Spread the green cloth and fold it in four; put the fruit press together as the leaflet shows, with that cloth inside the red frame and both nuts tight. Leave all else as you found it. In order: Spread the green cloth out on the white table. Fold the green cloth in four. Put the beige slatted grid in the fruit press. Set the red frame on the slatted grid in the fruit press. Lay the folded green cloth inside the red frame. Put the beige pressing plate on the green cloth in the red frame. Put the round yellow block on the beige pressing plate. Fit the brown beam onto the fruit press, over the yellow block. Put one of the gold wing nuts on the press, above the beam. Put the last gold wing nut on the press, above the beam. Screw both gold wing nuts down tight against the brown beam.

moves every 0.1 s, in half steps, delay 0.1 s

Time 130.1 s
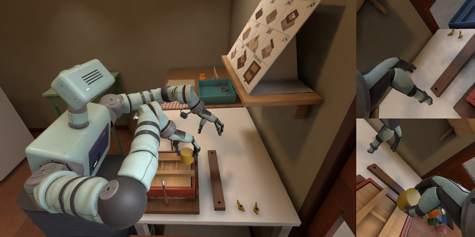C533 R496620377501600500600499490043t513512604i518568606m503567605e467579304 L527627416500600500402500521078t513506605i517415606m503415605e478611485

R418522532501494502500e508488533
R441524524e511498526
R466526514e511506519
R486526505
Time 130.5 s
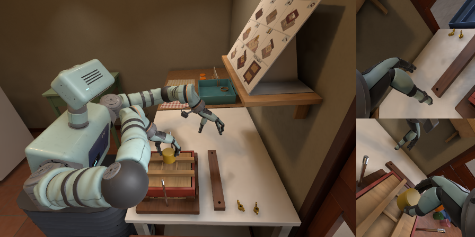C533 R481625384501600500600499493043t513512604i518568606m503567605e468574311 L527627416500600500402500521078t513506605i517415606m503415605e478611485

R496514501
R497502499
hold
hold
hold
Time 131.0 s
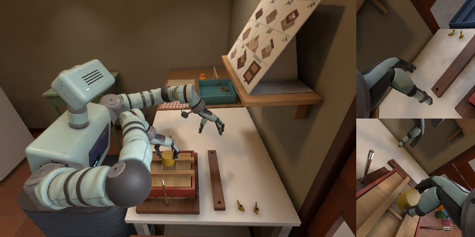C533 R480628384500600500600500493043t513512604i518568606m503567605e469575312 L527627415500600500402500521078t513506605i517415606m503415605e478611485

hold
R502498499
R503498498
hold
R497498499
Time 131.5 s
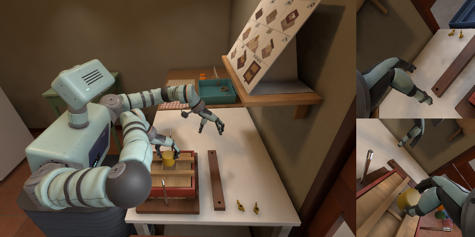C533 R481629384500600500600500493043t513512604i518568606m503567605e469576312 L527627415500600500402500521078t513506605i517415606m503415605e478611485

hold
hold
R496498498
R495502496503500501500t502514498i499489498m501497500
R493504497506500501500
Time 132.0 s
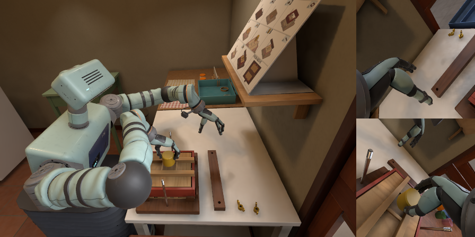C533 R481629383500600500600500493043t513512604i518568606m503567605e469576312 L527627416500600500402500521078t513506605i517415606m503415605e478611485

R493504497507500500500
R496512498
R497522499
R497522499
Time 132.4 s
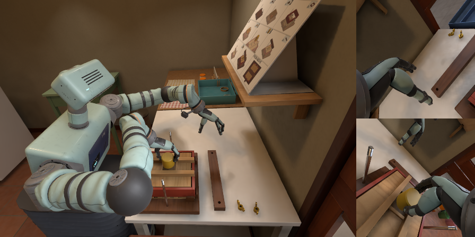C533 R480632383500600504600500493043t513512605i518568605m504567605e469579310 L527627415500600500402500521078t513506605i517415606m503415605e478611485

R497518499
R497510499
R497502499
hold
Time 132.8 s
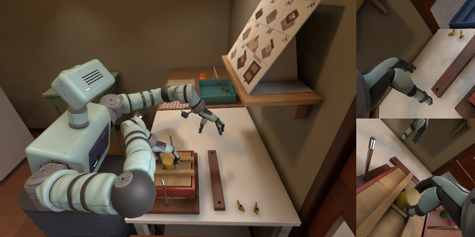C533 R480636383500600504600500493043t514512605i518568605m504567605e470581310 L527627415500600500402500521078t513506605i517415606m503415605e478611485

hold
Rt500509499i499493500m500498500
Rt500502500i500498500m500499500
Rt500499500i500501500m500501500
Rt500499500i500501500m500502500
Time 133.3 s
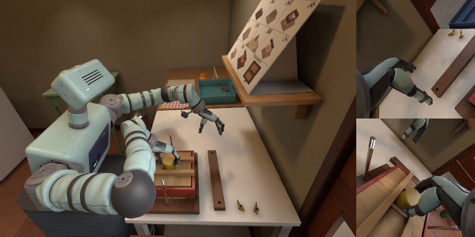C533 R480636383500600504600500493044t513511605i518569605m504568606e471582310 L527627415500600500402500521078t513506605i517415606m503415605e478611485

Rt500498500i500502500m500502500
Rt500498500i500502500m500503500
Rt500493500i500506500m500506500
Rt500492500i500506500m500507500
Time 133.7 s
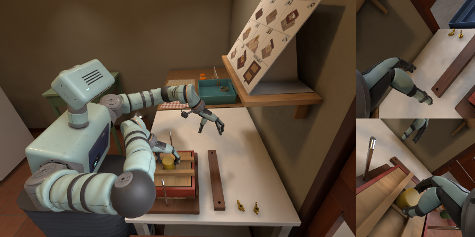C533 R480636383500600504600500493049t513509605i518571605m504571606e471581310 L527627415500600500402500521078t513506605i517415606m503415605e478611485

hold
Rt499497500
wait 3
R497496499
R497490499
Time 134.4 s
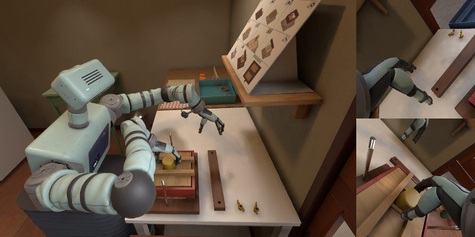C533 R480636383500600504600500493062t513502605i518576605m504577605e470581310 L527627415500600500402500521078t513506605i517415606m503415605e478611485

R499470496
R504454485500498500500 L497500495t500496500i500502500m500504500
R514452461e478502450 L499512477501496502500t500495500i500508500m500505500
R525454437499496498500 L501528456501494504500i500508500m500505500
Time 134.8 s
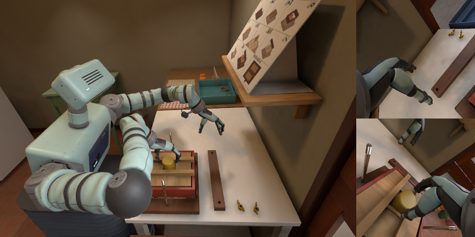C533 R481630382500600504600501494062t513502605i518576605m504577605e468578308 L527627415500600500402500521076t513505605i517416606m503416605e478611485

R534456416497494499500 L502542436501490504500t500496500i500502499m500505500
R537460406497494499500 L501550424501488504500t500496500i500502499m500504500
R540468402497494499500 L502552421502488506500t500496500i500501500m500501500e520528420
R540480402497494499500 L501554424502488506500t500501500i500501500m500501500
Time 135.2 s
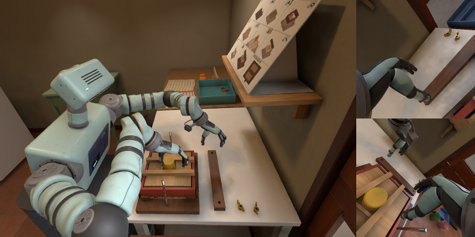C533 R488621365500600503600500498062t513502605i518576605m504577605e458581289 L528637402496600500401496514064t513499605i517423605m504423605e482613473

R542496403497494499500 L501552431501488504500t500497500i500503500m500502500
R541510404497494499500 L500546444499492503500t500486500i500510500m500505500
R539522408496494498500 L498542470498496501500t500499500i501500500m500501500
R535526417496494498500 L498534489i500497500
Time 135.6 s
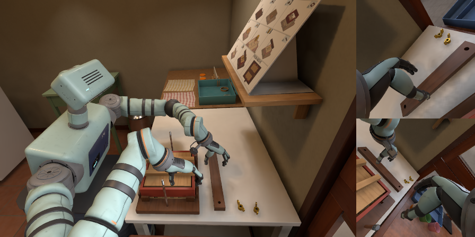C533 R498620343499600502600501503062t513502605i518576605m504577605e444588274 L529649387492600501401492505056t513494605i517428605m504425605e484619457

R526520436 L497516499
R517512457497498499500
R508504480 L498496504i500499500
hold
